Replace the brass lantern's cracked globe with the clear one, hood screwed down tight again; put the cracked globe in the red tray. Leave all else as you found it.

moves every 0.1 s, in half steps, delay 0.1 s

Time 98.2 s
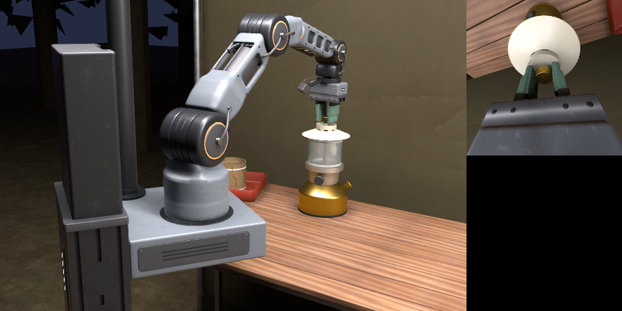C515 R570581638501600501443499582027e518518573

R499504498496616502500
R499504498497618504500
R499504498497618504500
R499504498497616504500
R499504498499616503500
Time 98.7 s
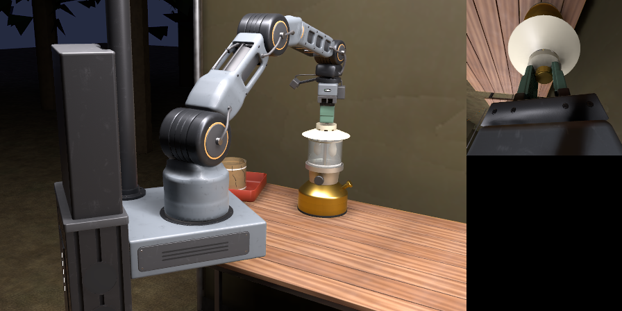C515 R570581638502600501533499594027e518518573

R499502498499616503500
R499502498499616503500
R499502498499616503500
R499502498499616503500
R499502498499616503500
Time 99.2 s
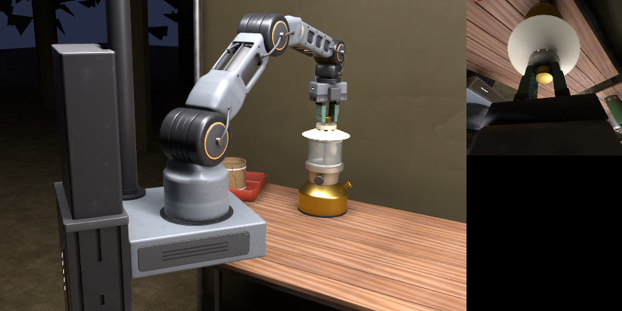C515 R570581638502600500600498509027e518518573

R500502500501608502510
R500502500501572502500
R500502500501530502500
hold
R500502500501500502500
